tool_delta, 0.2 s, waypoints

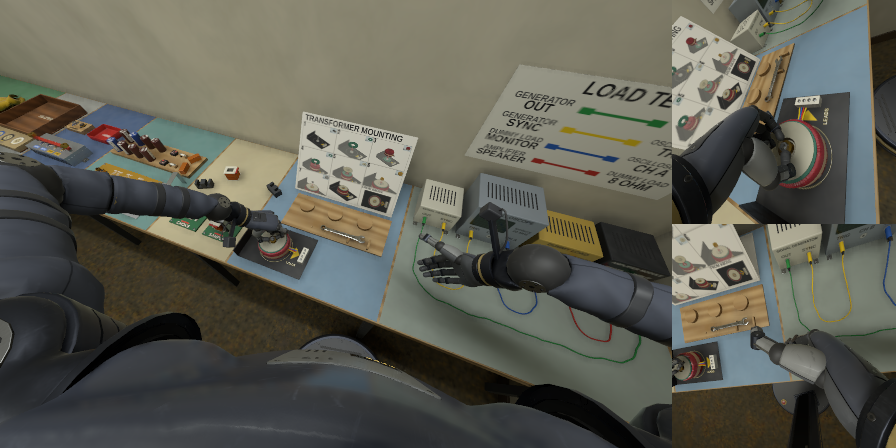R 196 506 194, -81 58 -1, 49 70 52, 30, tips 86 61 87, 21 106 124, 4 107 125, -13 107 121, -29 103 103. L -214 672 366, -2 100 -2, -96 -2 -28, 8, tips 17 -31 106, 18 -63 108, 6 -44 74, -10 -40 66, -21 -39 59. Base. Head 10 57. Camera 734, 0 84 54, 100 0 0

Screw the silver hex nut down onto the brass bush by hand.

R500500500500500500499t500500500i500499500m500500500r500500500l501501499 L499499500501500475501t500500500i500500500m500500500r500500500l500500500 B500500500 E500500
